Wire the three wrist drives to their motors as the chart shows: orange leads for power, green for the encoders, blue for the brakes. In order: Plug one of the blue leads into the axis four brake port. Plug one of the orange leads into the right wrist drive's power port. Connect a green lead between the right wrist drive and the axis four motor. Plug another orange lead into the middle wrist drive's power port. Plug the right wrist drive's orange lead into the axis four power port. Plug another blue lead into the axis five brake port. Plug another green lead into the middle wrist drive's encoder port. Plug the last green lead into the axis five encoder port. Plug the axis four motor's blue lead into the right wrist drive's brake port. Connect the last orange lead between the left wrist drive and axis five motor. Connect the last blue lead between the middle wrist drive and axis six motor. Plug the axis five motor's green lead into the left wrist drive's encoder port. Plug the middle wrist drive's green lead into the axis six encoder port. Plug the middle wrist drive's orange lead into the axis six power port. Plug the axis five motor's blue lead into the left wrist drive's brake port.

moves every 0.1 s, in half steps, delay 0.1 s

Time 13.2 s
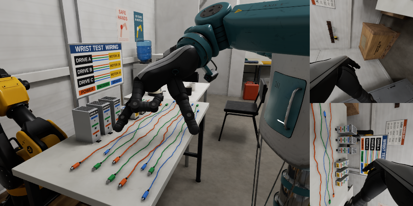C518 R523531528508571570401500511071t515488623i516606624m506544574e601500536 L500531319492571430599500489072t515512623i516394624m506456574e574500294

R500502500e498516500 L500502500e498516500
Re498514500 Le496516501
hold
Re498508500 Le498504502
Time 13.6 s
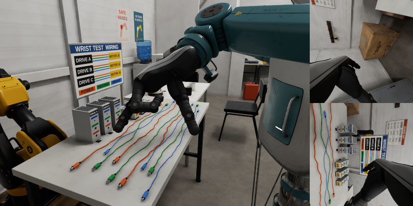C518 R523531528508571570401500511071t515488623i516606624m506544574e601503536 L500531319493571430599500489072t515512623i516394624m506456574e574503294

hold
hold
hold
hold
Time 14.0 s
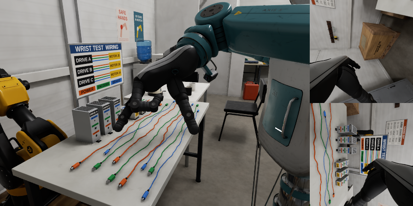C518 R523531528508571570401500511071t515488623i516606624m506544574e601504536 L500531319493571430599500489072t515512623i516394624m506456574e573504294

R500502500
R500508500e498514502 L500508500e498516500
R498516500e495532503 L498516500e495536497
R498526502e493548503 L498528500e490548498
R498534502e491556504 L498534500e490556498
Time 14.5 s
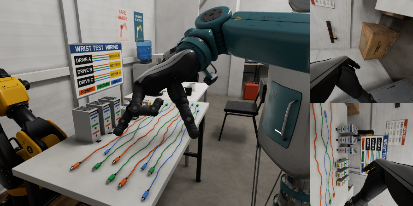C518 R523535528508571570401500511071t515488623i516606624m506544574e600509536 L500535319492571430599500489072t515512623i516394624m506456574e572509294

R500546500500500498500e491568504 L500544500e490566498
R500552500e489574504 L498552500e488574497
R498560500e491576504 L498560500e488576497
R498556502e493568505 L498558500e490568498
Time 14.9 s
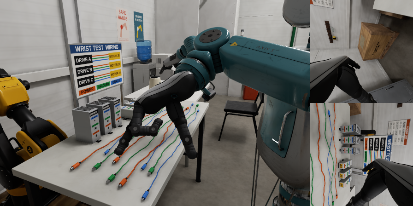C518 R523545528508571570401501511071t515488623i516606624m506544574e597524537 L500545319493571430599500489072t515512623i516394624m506456574e570524294

R500548500e493556505 L500548500e492556498
R500544500e493554505 L500544500e490556498
R500546500e491558504 L500544500e490558500
R498548500e491558504 L500548502e490556500
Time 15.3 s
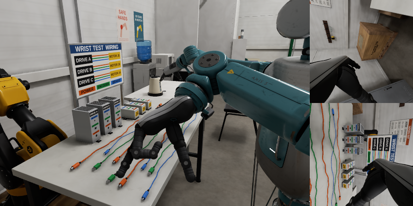C518 R523555528508571570401500511071t515488623i516606624m506544574e596537538 L499555319492571430599500489072t515512623i516394624m506456574e568537293

R500544500e491554504 L500544500e490554500
R500542500e491556504 L500544500e490556500
R500542500e491554504 L500542500e490552500
R500544500e491554504 L500544500498500498500e490554500
